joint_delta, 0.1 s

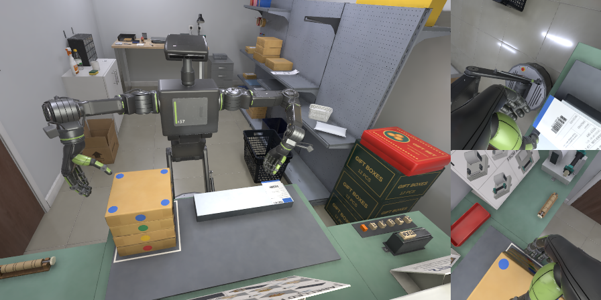R joints 103 65 -80 93 -88 96 -61, 508 -333 1117, 22 65 -73, 17 -76 -63, 80, tips 15 -1 125, 21 94 125, 4 94 125, -13 95 121, -27 96 107. L joints 86 91 -97 114 -73 81 -4, 331 371 909, 44 -51 -74, 82 -12 56, 36, tips 15 -21 124, 21 -73 125, 4 -73 125, -12 -73 122, -28 -75 109. Torso joints 417. Base. Camera 1087 -100 1612, -79 23 -57, 24 97 6

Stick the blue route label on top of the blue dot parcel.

R500500500501500499501499t500500500i500500500m500500500r500500500l500500500 L495497496499495492499499t500500500i500501500m500500500r500500500l500499500 B500500500
